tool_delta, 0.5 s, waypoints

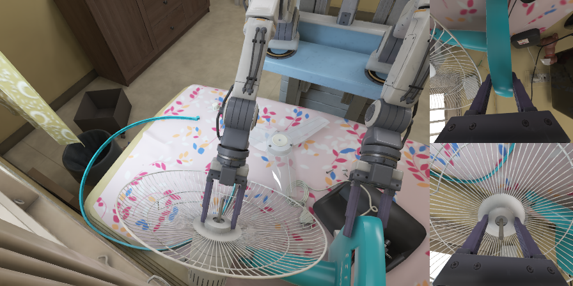R -58 567 201, -27 70 -67, 96 18 -20, 57. L 222 526 145, -35 40 -85, 93 2 -37, 39. Camera 1434, -9 80 59, 99 12 0

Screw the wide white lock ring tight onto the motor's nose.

R499500500499500633496 L501501501498500500492
